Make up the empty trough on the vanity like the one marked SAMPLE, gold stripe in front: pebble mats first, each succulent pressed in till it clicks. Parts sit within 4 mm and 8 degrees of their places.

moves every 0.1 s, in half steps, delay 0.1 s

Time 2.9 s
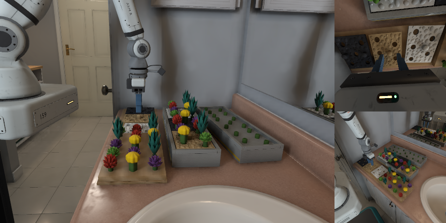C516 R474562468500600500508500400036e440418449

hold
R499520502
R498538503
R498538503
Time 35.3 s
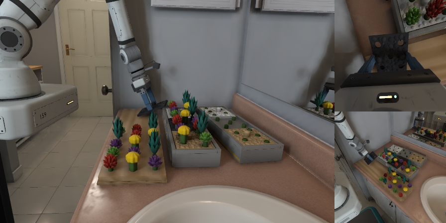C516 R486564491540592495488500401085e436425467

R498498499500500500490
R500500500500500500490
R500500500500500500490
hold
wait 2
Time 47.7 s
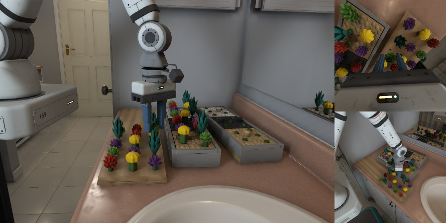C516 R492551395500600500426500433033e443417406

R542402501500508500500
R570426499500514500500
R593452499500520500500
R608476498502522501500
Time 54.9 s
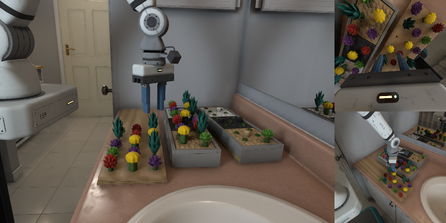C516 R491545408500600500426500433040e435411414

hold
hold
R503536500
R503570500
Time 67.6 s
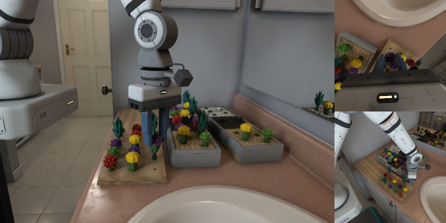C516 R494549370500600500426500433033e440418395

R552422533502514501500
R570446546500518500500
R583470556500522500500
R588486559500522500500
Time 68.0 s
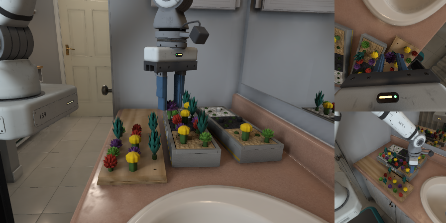C516 R504532376500600500420500441033e436413401

R591496559500524500500
R591498559501524498500
R590498561501524498500
R588498559501524498500
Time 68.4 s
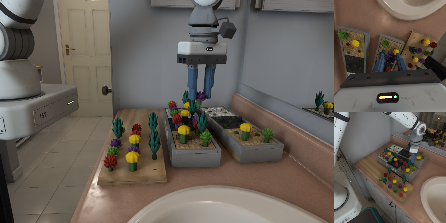C516 R522530389500600500411500455033e446419406

R590500561500524500500
R588506559500524500500
R583526556501522498500
R573546549501518498500
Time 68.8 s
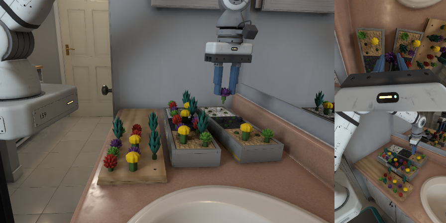C516 R541530403499600500404499472033e458429412

R554562535501514498500
R532568521498508499500
R513560509500504497500
R505546504
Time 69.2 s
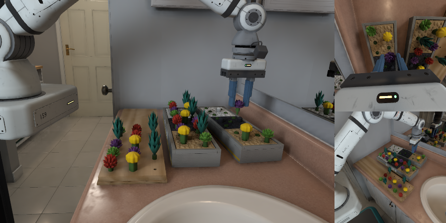C516 R552542411499600500402499482033e469442415

R500526500
R500508500500500500500
hold
hold
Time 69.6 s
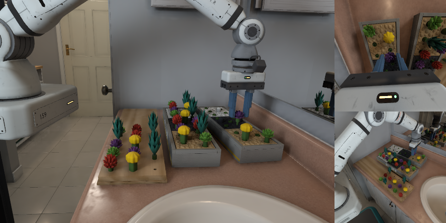C516 R553548412500600500401500483033e471445415

R498516499
R498530499
R500534500
R500524500
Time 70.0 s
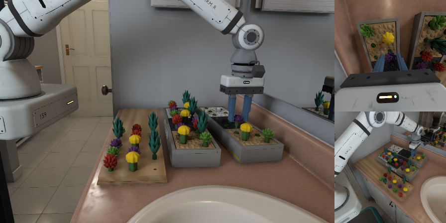C516 R553553411500600500401500483033e472447415

R500514500
hold
hold
hold
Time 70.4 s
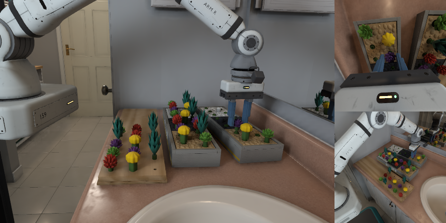C516 R553555411500600500401500483033e473449415

R498508499
R498520499
R500524500
R500522500
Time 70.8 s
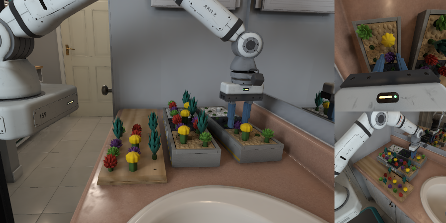C516 R553557411501600500401501483033e473449415

R498522499
R498520499
R498510499
R498498499
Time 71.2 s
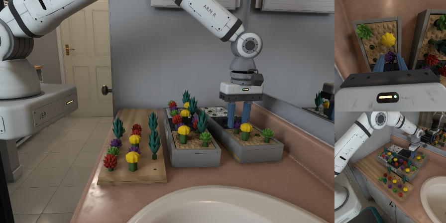C516 R553557412501600500401501483033e473450415

R498496499
hold
hold
R500498500500500500500
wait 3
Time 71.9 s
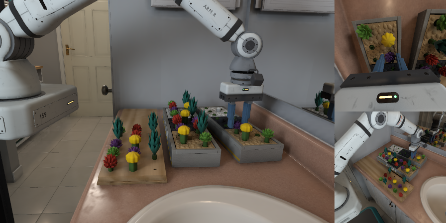C516 R553557412501600500401501483033e473449415

R500500500
hold
hold
hold
R500500500500500500511
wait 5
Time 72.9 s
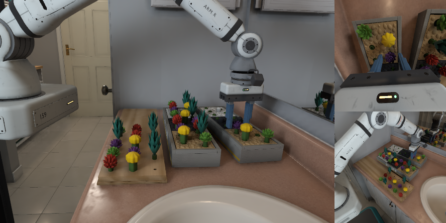C516 R553557412501600500401501483044e473449415

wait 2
R498466499499500502500
R496432499
R486406499500496500500
R468404499500492500500
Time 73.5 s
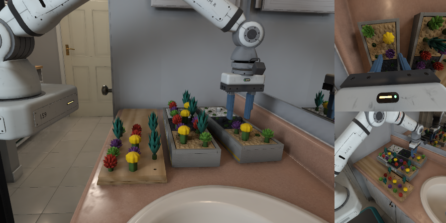C516 R553548411500600500401500483044e471446415

R438424497500484500500
R409454495502476501497
R394486496502472501500
R389508496499472502500
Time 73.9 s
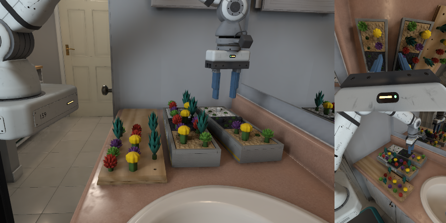C516 R535534410501600501406501467041e456426415

R388522494499470502500
R388522494500470500500
R388522494500470500500
R388522497499472502500
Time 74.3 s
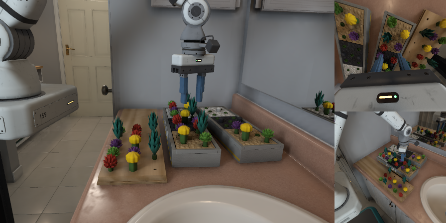C516 R515538409501600500414501450041e446418415

R388524497500472503500
R392522495500472503500
R399520496500474500500
R412518498500476500500
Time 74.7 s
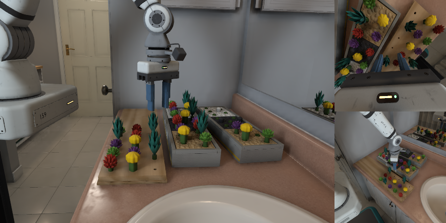C516 R492543407500600500426500433041e436411414

R432514498499482502500
R451510496499486502500
R474504498
R490500500
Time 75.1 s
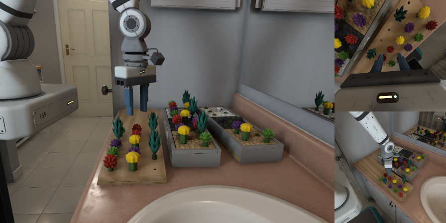C516 R479546407500600500435500424041e430408414

hold
hold
R502538501
R503574502
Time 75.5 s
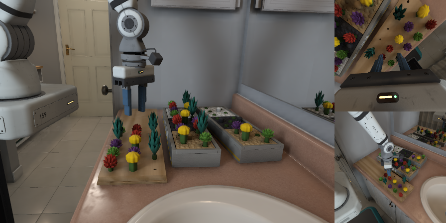C516 R478546407501600500435500424041e429408414

R504584501
R502570501
R497546500
R500526500
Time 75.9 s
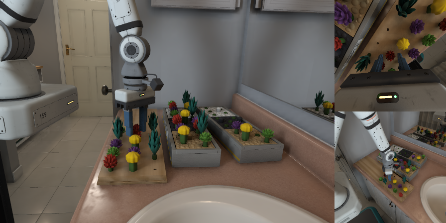C516 R478563407500600500435500424041e443416412

R501512498
R500504500
hold
R499498502500500500460
hold
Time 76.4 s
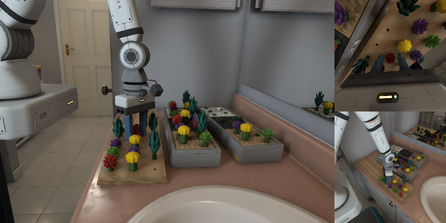C516 R479565407500600500435500424041e447419411

hold
hold
hold
hold
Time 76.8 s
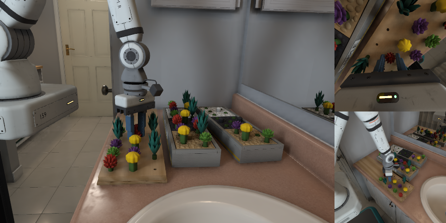C516 R479565407500600500435500424030e447419411

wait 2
R500470500
R503436500
R512410501500502500500
R528402503502506501500
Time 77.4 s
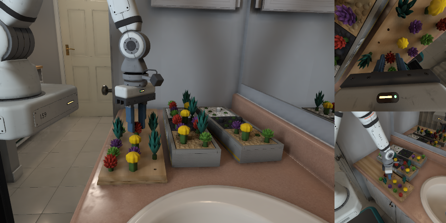C516 R479556407500600500435500424030e441415412

R555410506502512501500
R580428509500518500500
R599454510500522500500
R611474512500526500500
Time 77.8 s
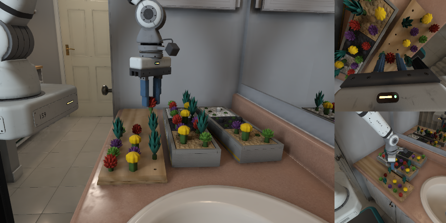C516 R492539409500600500427500431030e431409415

R613484511500526500500
R612486513500526500500
R612486513501526498500
R615486512501526498500
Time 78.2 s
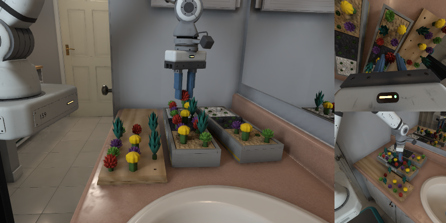C516 R515535412499600500416499446030e442415416

R615486512498524499500
R614488514498524499500
R614488514501526498500
R613492511501526498500
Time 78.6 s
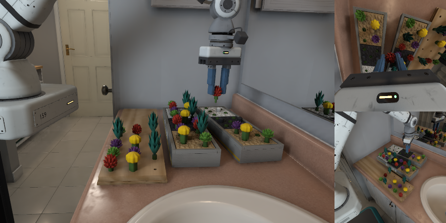C516 R539532415499600500407499463030e456427418

R609510510501524498500
R601532512498522499500
R576554508498518499500
R548568505500510497500
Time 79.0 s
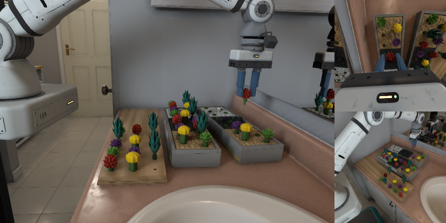C516 R561536418499600500402499480030e471446419

R523564502
R509550501501502498500
R500526500
R498508499
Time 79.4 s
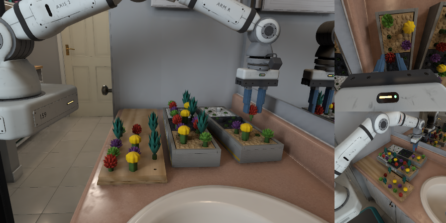C516 R566549419500600500401500483030e478459419

hold
hold
R500516500
R500530500
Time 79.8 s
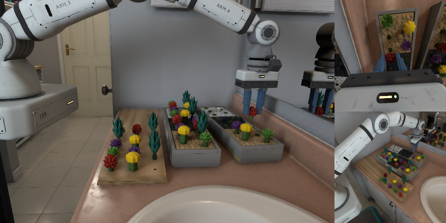C516 R566549419500600500401500483030e478458419

R500534500
R500526500
R497514500
hold
